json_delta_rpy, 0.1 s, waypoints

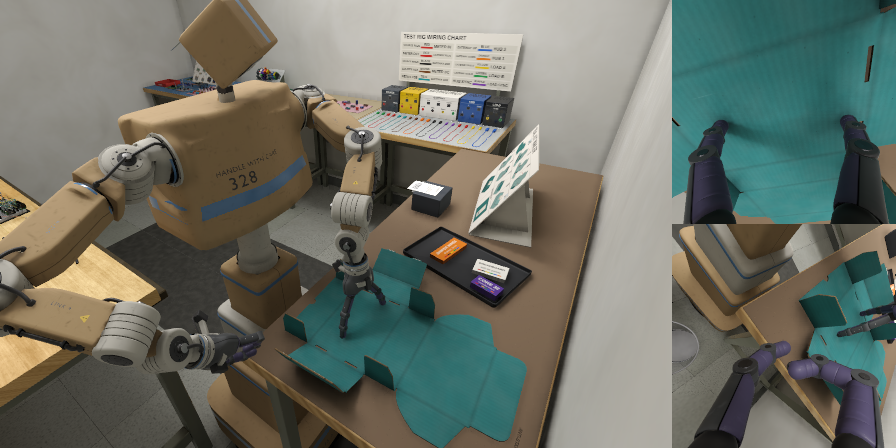R 285 -276 68, -4 65 -76, 55 64 53, 0, tips 0 0 146, 0 11 108. L 407 -15 16, 14 -2 -99, 17 99 0, 126, tips 0 75 146, 0 -75 146. Base. Camera 751 -546 719, -52 66 -55, 80 59 -5

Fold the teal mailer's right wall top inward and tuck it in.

{"right": {"position": {"x": -26.8, "y": 60.6, "z": -9.3}, "rotation": {"roll": -3.6, "pitch": -13.8, "yaw": 16.9}, "thumb": {"thumb_x": 0.0, "thumb_y": 0.2, "thumb_z": -0.1}, "index": {"index_x": 0.0, "index_y": -0.1, "index_z": -0.2}}, "left": {"position": {"x": -0.5, "y": 1.2, "z": -6.5}, "rotation": {"roll": -0.2, "pitch": 0.4, "yaw": 0.3}, "grip": 0.94, "thumb": {"thumb_x": 0.0, "thumb_y": -5.6, "thumb_z": 2.4}, "index": {"index_x": 0.0, "index_y": 7.0, "index_z": 2.6}}, "base": {"forward": 0.7, "left": -0.8, "turn_left": 0.0}}
